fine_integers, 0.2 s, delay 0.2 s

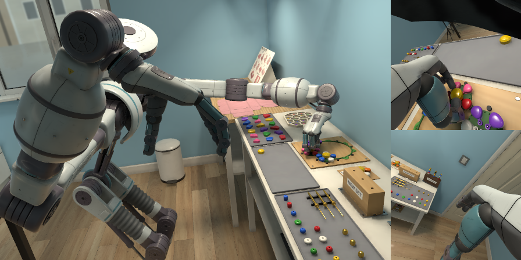R 475 -702 1300, 0 0 -100, 100 0 0, 119, tips 21 -14 152, 30 130 154, 6 130 155. L 851 78 878, -1 0 -100, 55 83 0, 13, tips 25 -34 133, 26 -81 135, 9 -54 85. Camera 611 -1231 1546, -19 91 -37, 98 15 -13
47520,-70245,129965,22203,22195,28,11900,2127,-1360,15190,2995,12960,15360,574,13028,15451,85133,7813,87761,-9029,-30012,-34,1291,2480,-3419,13285,2634,-8057,13496,868,-5442,8543

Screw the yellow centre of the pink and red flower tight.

47543,-70254,129959,22202,22200,40,11900,2124,-1353,15192,2996,12954,15362,572,13023,15453,85242,8025,88299,339,-31357,-154,1979,2478,-3063,13288,2534,-8597,13501,867,-5446,8974
